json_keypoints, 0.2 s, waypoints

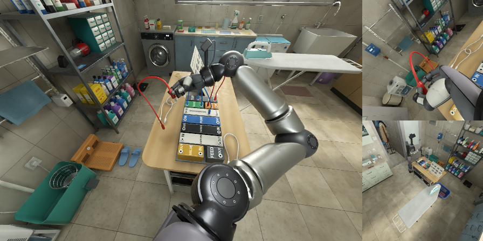R 315 -306 1143, 22 94 -25, 81 -32 -49, 2, tips 15 29 90, 15 49 92, 5 38 52, -9 36 47. Base. Head -54 48. Camera 96 -67 1378, 40 -54 -74, -81 -59 0
{"arm": {"points": [289.1, -418.7, 1173.9, 306.3, -302.1, 1148.8, 324.2, -309.2, 1138.1], "thumb": [15.5, 28.6, 90.5], "index": [15.3, 48.7, 91.6], "middle": [5.4, 37.8, 52.4], "ring": [-8.6, 36.2, 47.2]}, "base": [0.0, 0.0, 0.000], "head": [-0.939, 0.837]}

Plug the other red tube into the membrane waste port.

{"arm": {"points": [288.6, -418.5, 1202.4, 306.7, -302.3, 1176.8, 323.0, -308.7, 1167.1], "thumb": [16.1, 44.6, 82.0], "index": [19.2, 31.7, 79.2], "middle": [5.4, 37.9, 52.3], "ring": [-8.5, 35.8, 47.6]}, "base": [-0.1, -0.2, -0.001]}
